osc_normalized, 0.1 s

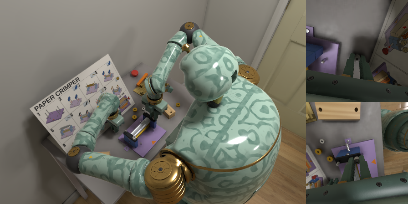R 350 -58 104, 0 2 -100, -100 0 0, 14. L 492 74 16, 0 0 -100, 100 -1 0, 14. Base. Camera -37 448 996, 39 -50 -78, -78 -62 1

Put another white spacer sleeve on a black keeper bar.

[-0.001, -0.001, -0.029, 0.000, 0.000, 0.000, 0.88, 0.000, 0.000, 0.000, 0.000, 0.000, 0.000, 0.87, 0.000, 0.000, 0.000]
